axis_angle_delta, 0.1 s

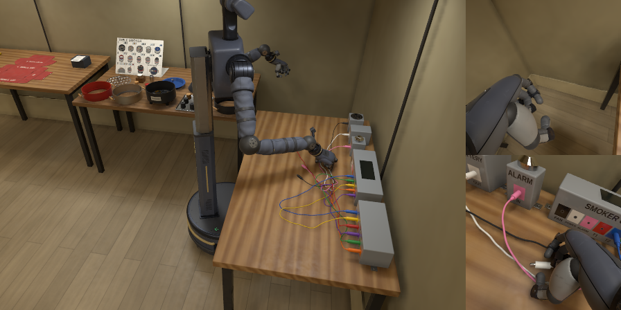R 498 -348 848, 11 33 -94, 95 -31 0, 17, tips 18 24 106, 17 69 108, 6 44 74, -10 41 64, -21 39 59. L 441 350 1024, 14 -31 -94, -91 -42 0, 12, tips 17 -27 107, 17 -66 108, 6 -44 74, -10 -40 66, -21 -39 60. Base. Camera -182 -1757 2032, 11 79 -60, 99 -14 -1

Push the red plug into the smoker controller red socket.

right position: -0.1 -0.1 0.6; rotation: -0.54 -0.78 -0.32 0.1; gripper: 1.9; thumb: 0.0 -0.2 0.1; index: 0.0 0.0 0.0; middle: 0.0 0.0 0.0; ring: 0.0 0.0 0.2; little: 0.0 0.0 0.0
left position: 0.0 0.0 0.0; gripper: 1.2; index: 0.0 0.0 0.0; middle: 0.0 0.0 0.0; ring: 0.0 0.0 0.0; little: 0.0 0.0 0.0
base: 0.0 0.0 0.0
